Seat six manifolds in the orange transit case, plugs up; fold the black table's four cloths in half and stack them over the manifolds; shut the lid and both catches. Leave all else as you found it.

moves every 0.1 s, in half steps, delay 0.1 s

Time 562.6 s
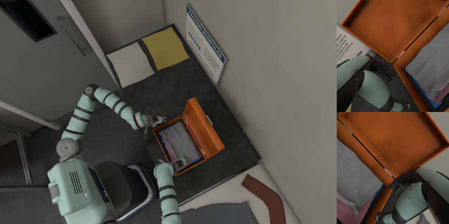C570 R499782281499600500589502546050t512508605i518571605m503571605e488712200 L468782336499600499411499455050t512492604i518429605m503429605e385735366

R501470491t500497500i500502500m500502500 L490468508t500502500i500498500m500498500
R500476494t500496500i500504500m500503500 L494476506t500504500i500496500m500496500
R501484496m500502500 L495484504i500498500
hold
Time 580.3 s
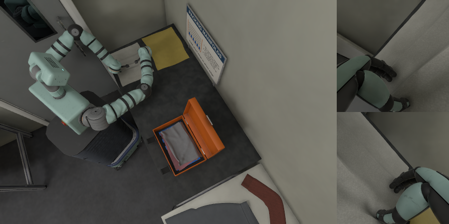C570 R429823477499600501456499590047t513511604i518570605m504571605e445772384 L387823455500600501544501410045t513488604i518431605m503431605e350731460

Lt500507500m500498500
Rt500501500i500499500 Lt500503500i500501500m500501500
Rt501514500i500493500m500497500 L499502498500500500500
Rt501525497i500486499m500493499 Lm500502500
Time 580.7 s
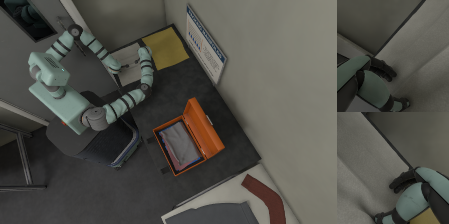C570 R429823476500600501456499590051t513506604i518569605m504570605e445772384 L387823455500600501544501410045t513488604i518431605m503431605e350731460

Rt502533493i500481497m500490498 Li500501500
Rt502532491i500484496m500490498 Lt500500501i500503500m500503500
Rt501516495i500490498m500491499 Lt500495500i500504500m500502500
Rt500500501i500498500m500494500 Lt501484498i500510499m500506499
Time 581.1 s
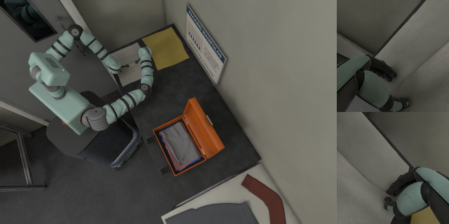C570 R430824476499600501456499590005t514537598i518550602m504561603e445772383 L387823455500600501544501410043t512488604i518433605m503432605e350731460

Rt499493504i500502502m500496501 Lt502474494i499516497m500509498
Rt499492504m500498501 Lt502478495i500512498
Rt499493503i500502501 Lt501488497i500505499
Rt500493502i500504501m500500501 Lt500502501i500498501m500502501
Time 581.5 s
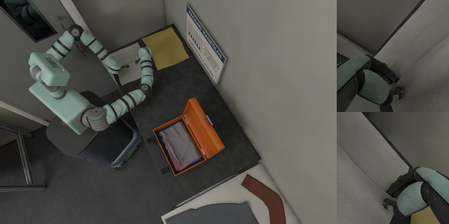C570 R430823476499600501456499590010t513532602i518551604m504557604e445772383 L387824455500600501544501410011t514467600i517448603m503439604e350731460

Rt500489502i500509501m500505501 Lt499512503i500492502m500499501
Rt499486502i500512501m500507501 Lt499517504i500490502m500497502
Rt499486501i500511501m500508501 Lt499515502i500491501m500497501
Rt499486501i500508501m500507501 Lt499511502i500492501m500497501
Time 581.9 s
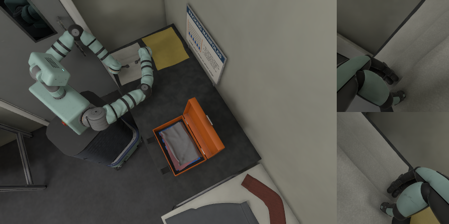C570 R430823476499600501456499590023t513524604i518560605m504560605e445772383 L387823455500600502544502410024t513477603i517441605m503438605e350731460

Rt500487501i500503501 Lt499510501i501494501
Rt500489501m499504501 Lt500510501m500497501
R499502498t500496501i500499500m499500500 Lt500508501i501499500m500500501
Rt500500501i500499500
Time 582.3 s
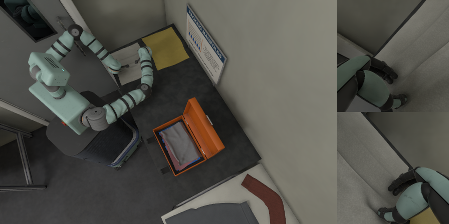C570 R429823476499600501456499590036t512515604i518563606m503564605e445772383 L387823455500600501544501410033t513482604i518436606m503437605e350731460

Rt501508499i500495499m500498499 Lt500498500i500502500
Rt501515497i500491498m501496499 Lt500491499i499506499m500502499
Rt501518496i500490498m501495499 Lt501486497i499510498m500504498
Rt501514497 Lm500505499
Rt500492501i500506501m500501501 Lt501492499i500503500m500503500
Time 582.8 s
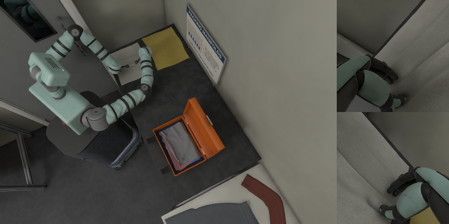C570 R430823476500600501456499590021t513524603i518555604m504561604e445772383 L387823455500600501544501410027t513479604i518441605m504439605e350731460

Rt499487503i500509502 Lt500499501
Ri500510502m499503502 Lt499503502i500498501
Rt499491501i500508501m499503501
Rt500491501i500507501m500503501 Lm500501501
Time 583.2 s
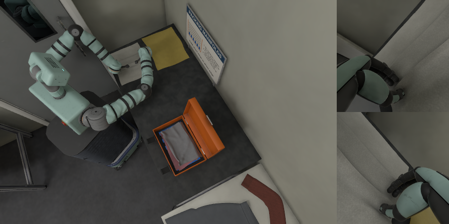C570 R430823476499600501456499590024t513522604i517559605m504560605e445772383 L387823455500600501544501410015t514472603i517445604m504442604e350731460

R499498498t500491501m500503501 L498498501
Rt500492501m500503501
R497498499 L499498498i500500501
Ri501500500 Li500501500
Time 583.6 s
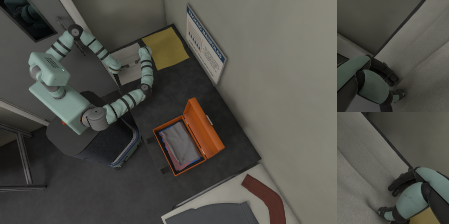C570 R430823476499600501456499590035t513516604i517565606m503562606e445772383 L387823455500600501544501410016t513472604i517443605m504443605e350731460

Lm500501500
Ri500499499m500502500 Lt500501500
R499502498i500498499 L499500498t500502500m500501500
R499504498t500501500i500496500m500499500 Lt500504501i500499501m500499500
Rt500505500i500497500m500498500 Lt500506501i500498501
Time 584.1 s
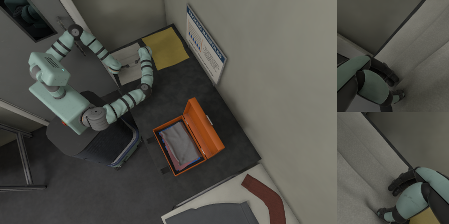C570 R430823476499600501456499590036t513514605i518564605m503563605e445772383 L387823455500600501544502410017t513474604i517444605m503443605e350731460

Rt501517496i499491498m500494498
Rt502528492i499484496m500490497 L498502501t499506501
Rt502528491i499485496m500490497 L498502501t499506501
Rt501515496i500492498m500493499 Lt499506501i501498500
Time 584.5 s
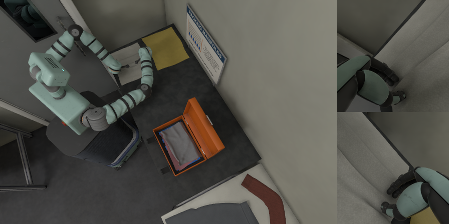C570 R430824476499600501456499590009t514532601i517551603m503556603e445772383 L387823455500600502544502410020t513476604i517444605m504442605e350731460

Rt500499502i500500501m500496501 Lt500507501
Rt500497502i500501501m500499501
Rt499492503i500503501m500502501 Lt500507501i500498500
Rt499486504i500507502m500505502 Lt499508501
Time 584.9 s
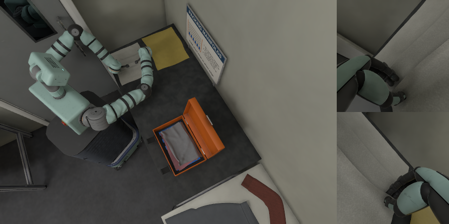C570 R430824476499600501456499590003t514536601i517549603m503553604e445772383 L387823455500600501544501410021t513477604i518443605m504443605e350731460

Rt499485503i501509502m500506501
Ri501509502m500506502
Rt500489501i501508501m500506501 Lt499509501
Rt500490501i500508501
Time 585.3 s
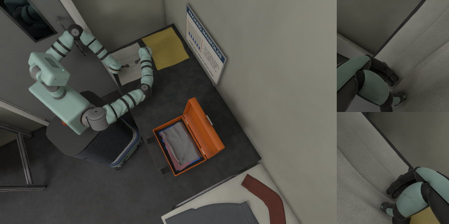C570 R430823476499600501456499590019t513525603i518555605m503557605e445772383 L387823455500600501544501410022t513477604i518442605m504443605e350731460

Rt500491502i500507501 Lm500499501
Rt500500501i500501501m500501501 Lt500503500
Rt501511499i500493499m500497500 Lt501492498i500505499m500503499
Rt502521494i499486496m500492498 Lt502482495i499512497m500506498
